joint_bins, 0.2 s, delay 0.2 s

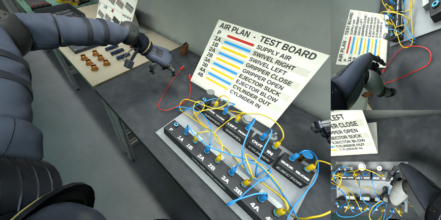R joints 73 60 -58 109 93 -88 106, 494 -196 184, -19 76 -63, 53 -46 -71, 7, tips 17 32 107, 18 63 107, 7 44 74, -10 40 66, -22 39 60. L joints 110 53 -126 82 -46 37 104, 639 296 108, 36 10 -93, -27 96 0, 51, tips 15 -2 124, 15 -92 125, 6 -44 74, -10 -40 66, -21 -39 59. Torso joints 681. Base. Head 26 49. Camera 121 34 528, 59 29 -75, 44 -90 0

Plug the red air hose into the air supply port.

128 128 128 128 128 128 128 18 128 128 128 128 128 128 128 128 128 128 128 128 128 128 128 124 132 129 137 115 125 152 83 128 121 117 129 133 123 128 128 128 128 128 128 128 128 128 129 128 128 128 128 128
